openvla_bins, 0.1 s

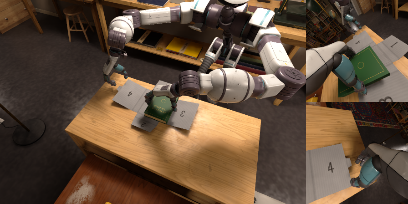R -203 -136 1080, 34 50 80, -88 47 7, 60, tips 21 18 153, 30 98 155, 6 99 154. L 47 11 936, 0 63 78, 91 32 -25, 119, tips 21 14 152, 29 -129 153, 6 -128 155. Base. Camera 1685, -1 -62 -78

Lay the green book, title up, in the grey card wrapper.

128 128 128 128 128 128 129 128 128 128 128 128 128 128 128 128 120 122 139 128 129 128 229 128 128 128 128 128 128 128 128 128 128 128 128
